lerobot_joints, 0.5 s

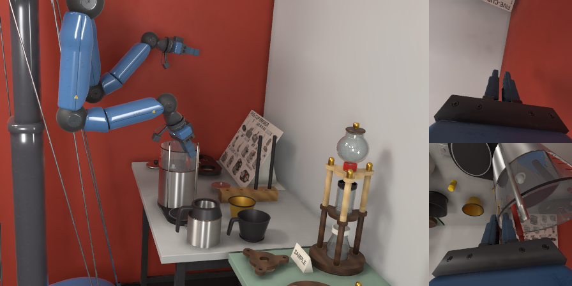R joints -10 -13 116 7 -73 -11, 456 -128 230, 47 19 -86, -35 94 1, 13. L joints 15 0 137 0 -59 0, 561 341 547, 95 25 -21, -25 97 0, 13. Torso joints 845. Base. Camera 54 -1849 781, 26 92 -28, 96 -26 7
{"right_j1.pos": -9.5, "right_j2.pos": -12.6, "right_j3.pos": 115.7, "right_j4.pos": 6.5, "right_j5.pos": -73.2, "right_j6.pos": -11.2, "right_grip.pos": 14, "left_j1.pos": 14.6, "left_j2.pos": -0.2, "left_j3.pos": 137.4, "left_j4.pos": 0.0, "left_j5.pos": -59.2, "left_j6.pos": -0.3, "left_grip.pos": 13, "t1.pos": 845.0, "forward.pos": 0.0, "left.pos": 0.0, "turn_left.pos": 0.0}

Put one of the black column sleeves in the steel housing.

{"right_j1.pos": -8.7, "right_j2.pos": -11.9, "right_j3.pos": 121.7, "right_j4.pos": 6.4, "right_j5.pos": -79.5, "right_j6.pos": -10.2, "right_grip.pos": 14, "left_j1.pos": 9.1, "left_j2.pos": 1.1, "left_j3.pos": 134.0, "left_j4.pos": -1.5, "left_j5.pos": -61.1, "left_j6.pos": 0.6, "left_grip.pos": 32, "t1.pos": 845.0, "forward.pos": 0.1, "left.pos": 0.0, "turn_left.pos": 0.0}
